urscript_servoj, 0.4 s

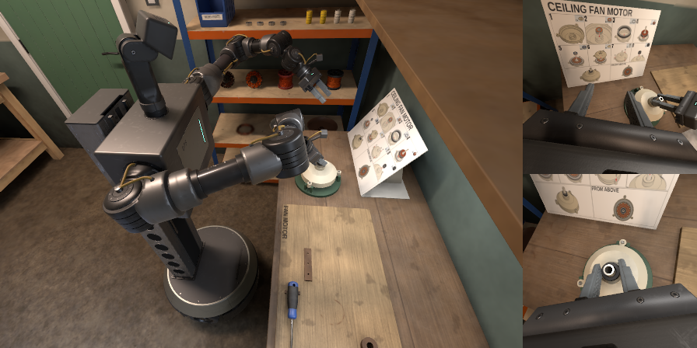R joints 101 -16 -108 83 -59 -26 -17, 564 176 923, 59 28 -76, 44 -90 0, 30. L joints 104 77 -87 115 -53 -3 -74, 576 406 1077, 71 -34 -62, -42 -91 1, 56. Torso joints 680. Base. Camera 421 -573 1628, -10 68 -73, 99 10 -4
servoj([1.7687, -0.2875, -1.8852, 1.4532, -1.0269, -0.4520, -0.2992]) # right
rq_move(185) # right
servoj([1.8198, 1.3427, -1.5235, 2.0018, -0.9324, -0.0482, -1.2951]) # left
rq_move(126) # left
set_torso([0.680])
set_base([0.000, 0.000, 0.0000])

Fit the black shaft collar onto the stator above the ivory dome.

servoj([1.7587, -0.2894, -1.8924, 1.4505, -1.0196, -0.4600, -0.3025]) # right
rq_move(255) # right
